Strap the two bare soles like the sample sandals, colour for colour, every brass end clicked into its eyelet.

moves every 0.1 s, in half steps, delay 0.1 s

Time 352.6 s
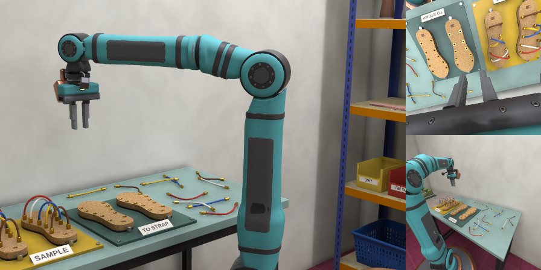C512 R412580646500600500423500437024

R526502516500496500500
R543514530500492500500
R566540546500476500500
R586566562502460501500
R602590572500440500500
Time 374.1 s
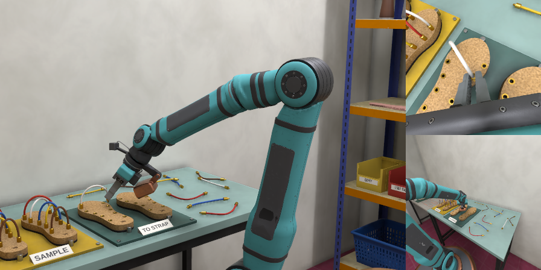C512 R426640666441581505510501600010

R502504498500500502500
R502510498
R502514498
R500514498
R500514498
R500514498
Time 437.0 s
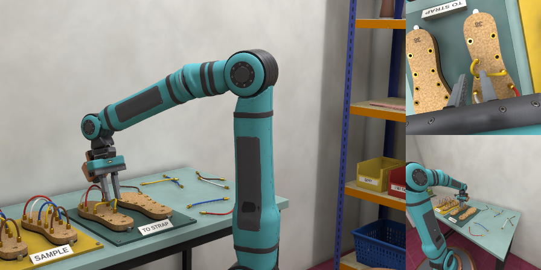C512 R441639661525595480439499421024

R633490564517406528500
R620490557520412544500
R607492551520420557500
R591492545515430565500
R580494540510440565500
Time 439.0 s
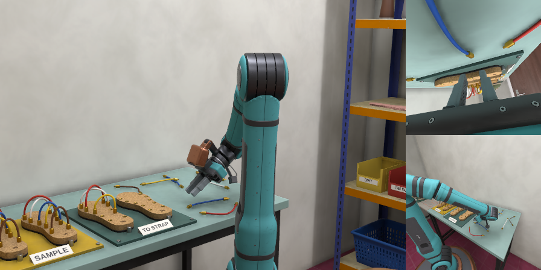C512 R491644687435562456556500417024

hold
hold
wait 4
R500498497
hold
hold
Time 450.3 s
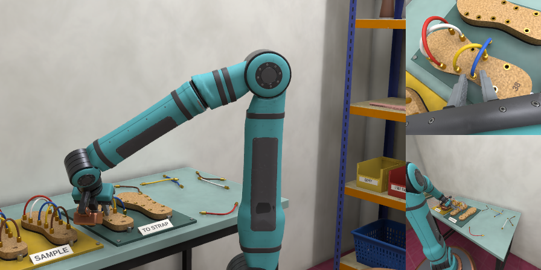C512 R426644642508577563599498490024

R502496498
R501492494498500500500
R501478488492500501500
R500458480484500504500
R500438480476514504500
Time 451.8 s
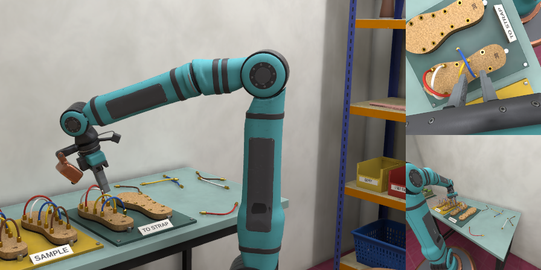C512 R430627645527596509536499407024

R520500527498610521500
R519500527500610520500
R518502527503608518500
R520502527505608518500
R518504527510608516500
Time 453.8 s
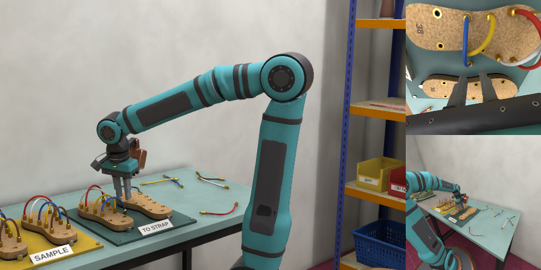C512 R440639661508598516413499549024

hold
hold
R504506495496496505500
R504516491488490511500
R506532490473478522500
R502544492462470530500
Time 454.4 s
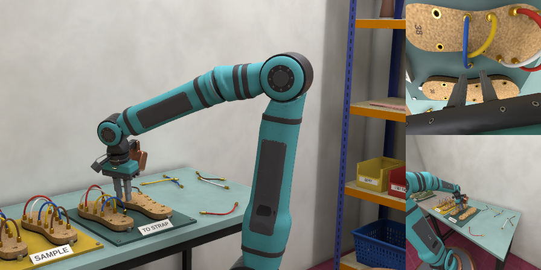C512 R441642660504599511411498545024

R500546496466474526500
R498542496
R498528496490492508500
R500518496
hold
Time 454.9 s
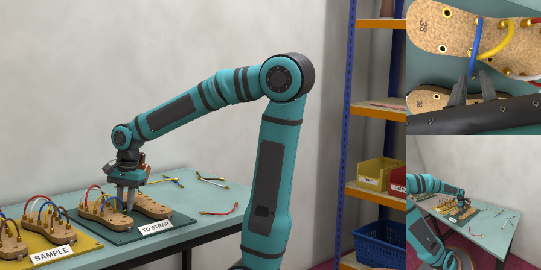C512 R440649660492600496407494535024

R502502499500500500476
hold
hold
hold
hold
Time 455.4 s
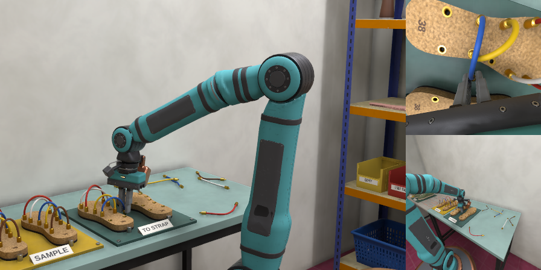C512 R440650660492600496407494535010

hold
R502494499498500501500
R500486500494502502500
R497464499484510504500
R487444494471518507500
R461432488451530511500
R433432481437538516500
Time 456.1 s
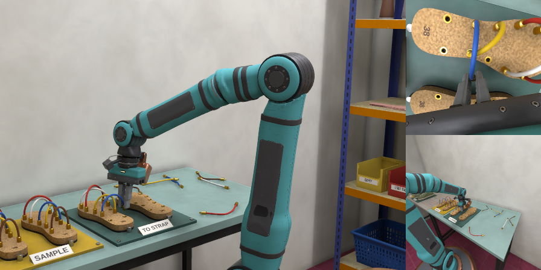C512 R439643659489598485410496543010

R434458483442536517500
R449486487456528515500
R474504492473518510500
R489510495
hold
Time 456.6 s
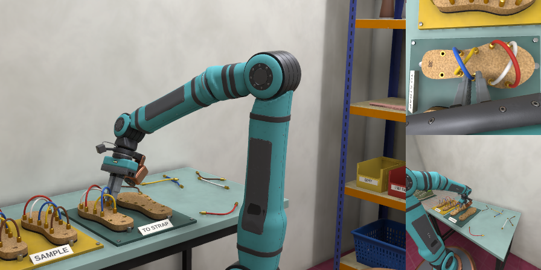C512 R430640657476589461419504558010

R502504499
R502502499
hold
hold
hold
R502504499498500501500
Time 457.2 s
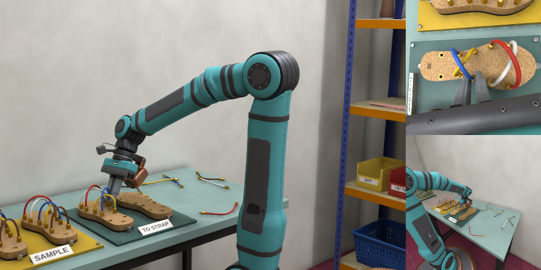C512 R430641657476589461419504559010

R503508500
R503512500
R503514500
R502516499
R500518497
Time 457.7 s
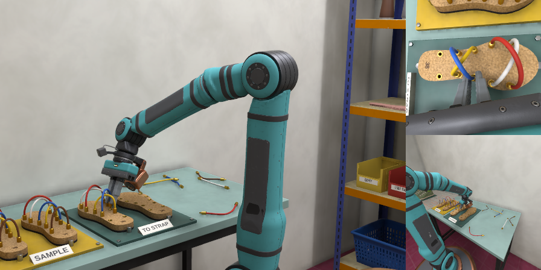C512 R430643657475588460419504559010

R500520497
R499522496
R499522496499500498500
R499524496
hold
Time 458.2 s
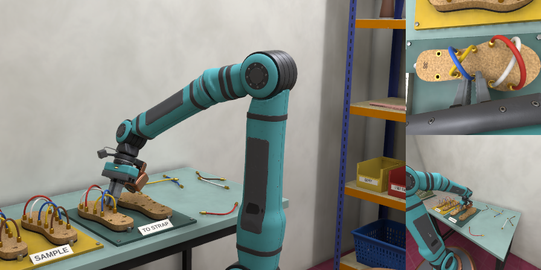C512 R430644657475588459419504559010

R499524496
R499526496
hold
R499526496
R499528496
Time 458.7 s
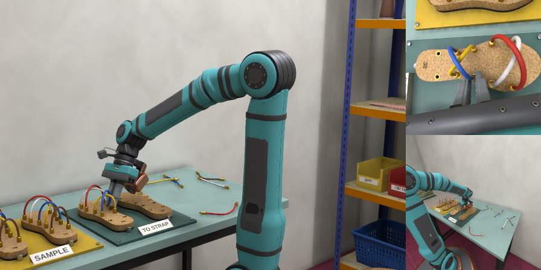C512 R430644657475587458419505559010

hold
R499528496
hold
hold
hold
R499516496
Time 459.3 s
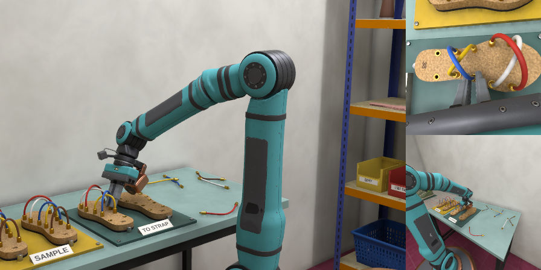C512 R430645657475587458419505559010

R500508497
R500500497
R502494499
hold
hold
hold
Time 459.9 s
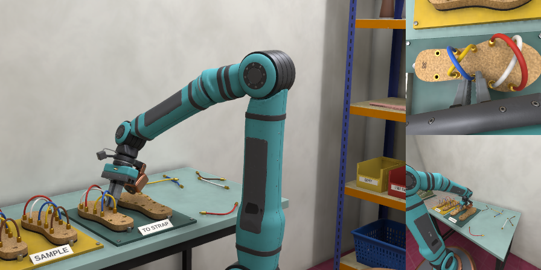C512 R430645657476588459419505559010

R502494499501500502514
hold
R502494499
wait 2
R503492500502498499500
R505486504502496499500
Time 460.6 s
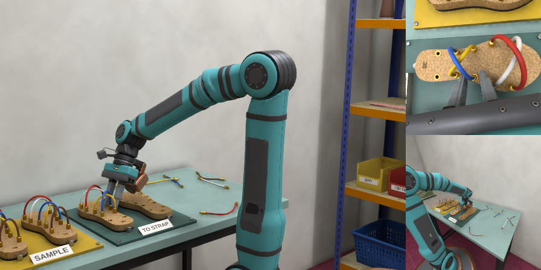C512 R430644657476588460419504559024

R507470510506488495500
R508452519511480495500
R506434540522460490500
R501426564532442486500
R496442591542426484500
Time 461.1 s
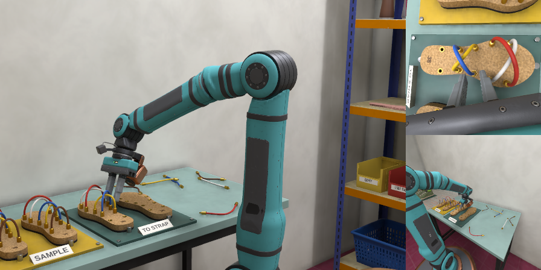C512 R431636662486593465410503544024

R490464610549418487500
R489484618552412491500
R488496619555410498500
R491500615555410504500
R491504610556410510500
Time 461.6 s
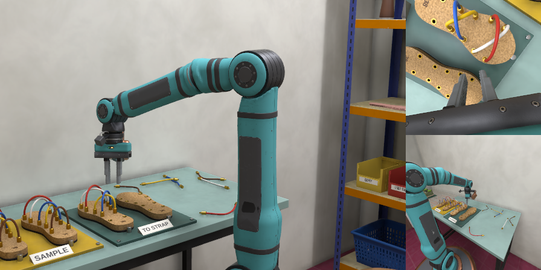C512 R429632683502600494400502491024

R491504608555410517500
R490504606552410523500
R491506604549412529500
R490506601545414532500
R493506595538420533500
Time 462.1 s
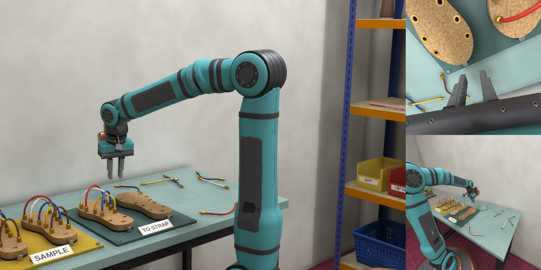C512 R426633701486597521418501443024

R492506588531428535500
R495506579526436534500
R495506575521444532500
R496504571519448531500
R497504569516450530500
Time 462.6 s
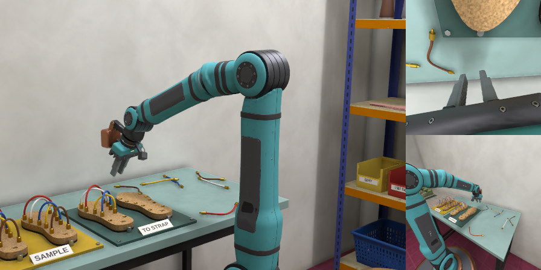C512 R425635716455586524452500412024

R497504573513450529500
R495508579509450531500
R491514588508446533500
R491524592506444536500
R492536579505448534500
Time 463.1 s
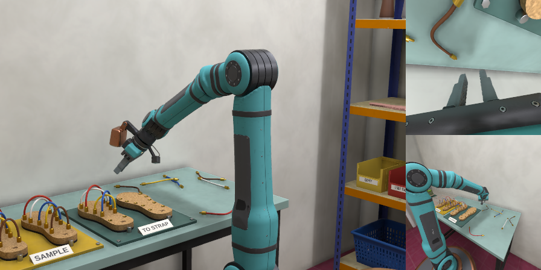C512 R423637733432573508487499401024

R495546555504458530500
R500544528501470522500
R500534510
R500520502500490506500
hold
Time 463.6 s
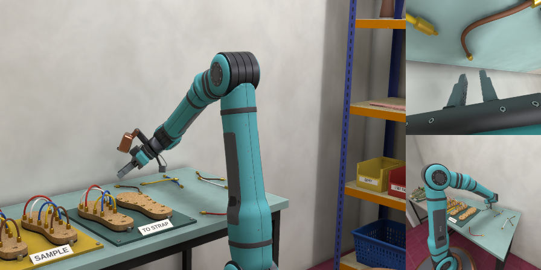C512 R423645740422562495506499400024

R500502498
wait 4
R500498496
hold
hold
R496506498
R492514497502500502500
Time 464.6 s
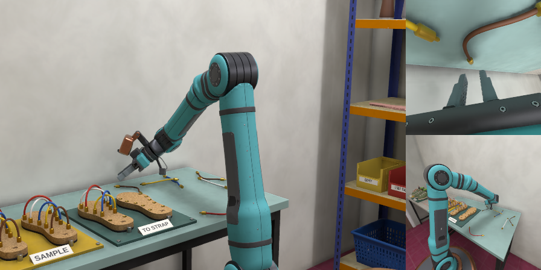C512 R423646739422562493508499400024

R492528497
R494536498
R498536498
R500530498
R500520498
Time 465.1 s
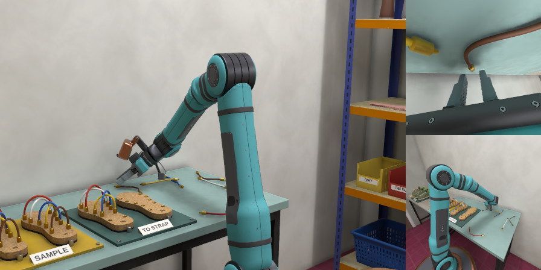C512 R421651739421562494508500400024

R500512498
hold
hold
hold
R500498498500500500476
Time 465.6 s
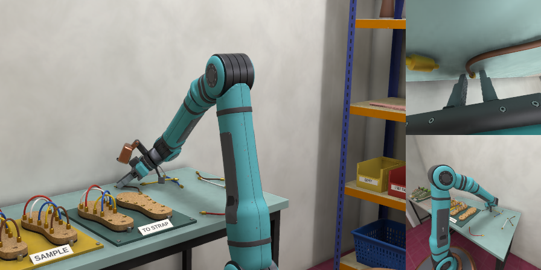C512 R421654739421561494508500400024

hold
hold
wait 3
R500494498
R500486498
R500472498500498500500
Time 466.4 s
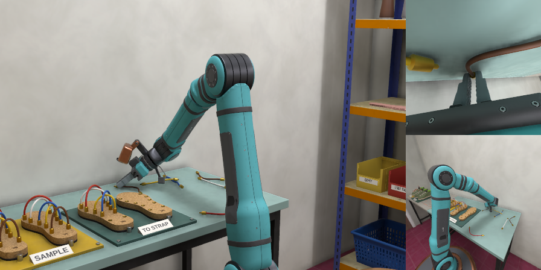C512 R421653739421562494508500400010

R502456498500496498500
R502430498500492496500
R503404494503484492500
R502374478503472486500
R507358457505458478500
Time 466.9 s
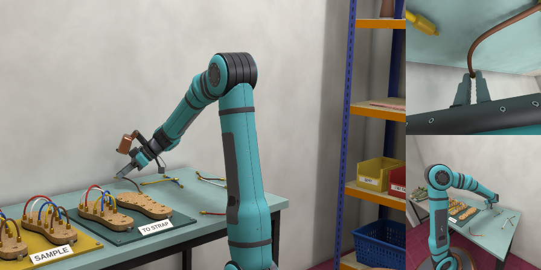C512 R422638738425565487517501402010

R518368420509444469500
R532390386514434462500
R544418359518426457500
R551436344523422455500
R556448338531418455500
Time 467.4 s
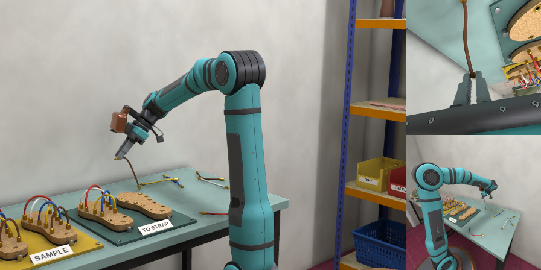C512 R427620719450581470553501415010

R558456333535418456500
R559462332539422460500
R559464331544428464500
R560468331544440469500
R558470330544450475500
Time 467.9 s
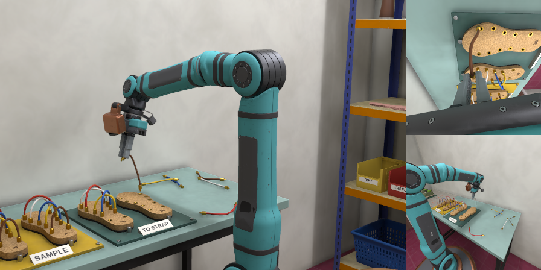C512 R437613688487597478587500451010

R558476331539466480500
R557480337534478483500
R552488347528490488500
R548494361520496492500
R539506378515498494500
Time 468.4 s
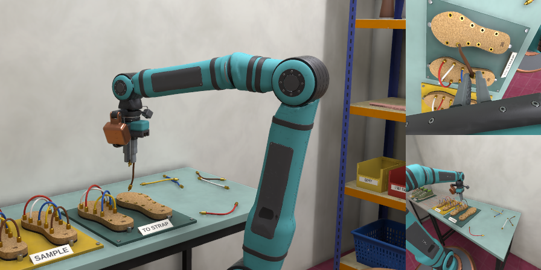C512 R447610658500600500594500465010

R533520396509500496500
R524548416511500496500
R518576434514500493500
R510606452533500486500
R503624467550500479500
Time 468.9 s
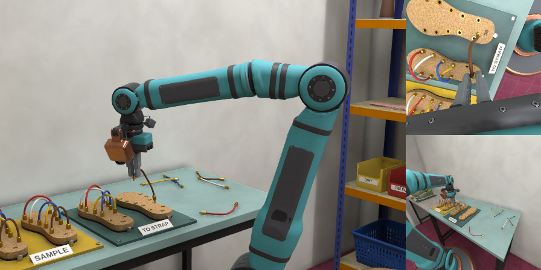C512 R452622641506599513594499465010

R481622473564500476500
R451604472569498474500
R428576468566498477500
R416550466555498481500
R423528467540498487500
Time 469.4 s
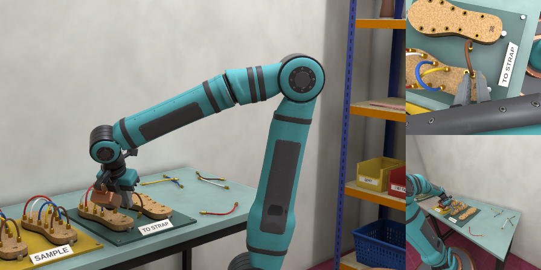C512 R442639636521583551594498465010

R439514474
R454506481511500496500
R470502490506500498500
R483500494
hold
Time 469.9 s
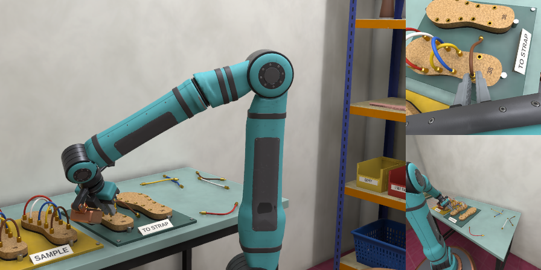C512 R434641633523578558594498465010

hold
hold
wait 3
R503498501
hold
hold
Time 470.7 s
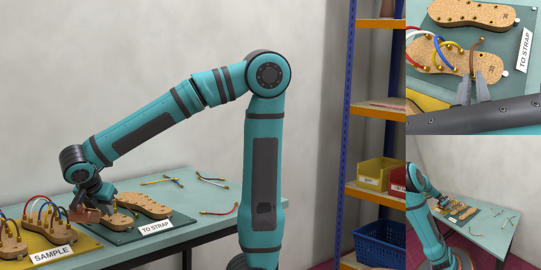C512 R433641633523578558594498465010

hold
R505502502502500499500
R506508504505500496500
R506512504
R504514500
R503514501
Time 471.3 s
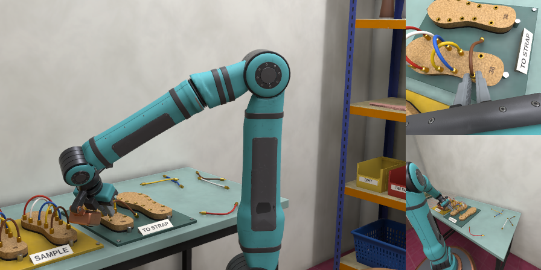C512 R434642634524577559594497465010

R503516501
R503518503
R503520503
R505520502
R506520504
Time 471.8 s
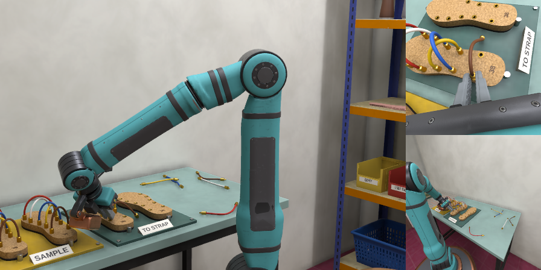C512 R434644633524576560594498465010

R506520504
R506522504
R506522504
R506524504
R506524504
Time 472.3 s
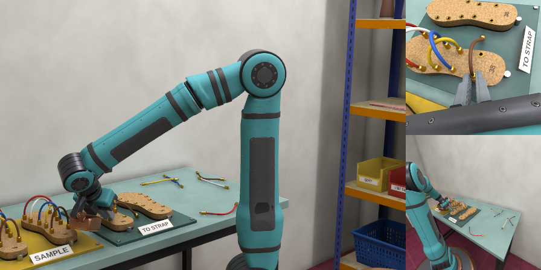C512 R434644633524576561594498465010

R506524504
R506524504
R506524504
hold
hold
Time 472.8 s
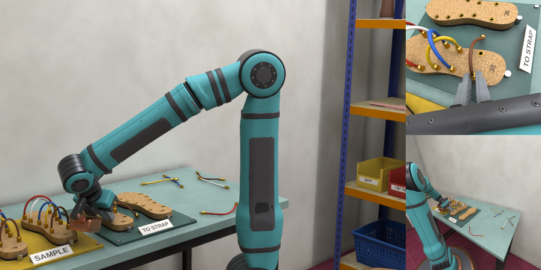C512 R434645633524576561594498465010

R505514502
R505506502
R504500500
R504494500
R504492500
hold
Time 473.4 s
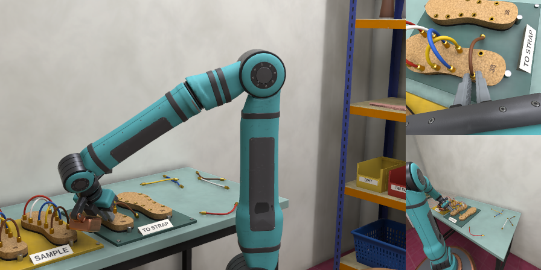C512 R434645633524577559594498465010

hold
hold
R504492500502500499514
hold
hold
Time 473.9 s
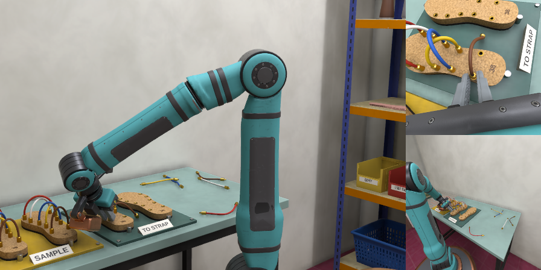C512 R434645633524577559594498465024

hold
R501496497
R500492496498500501500
R498480488493500503500
R495464481485502506500
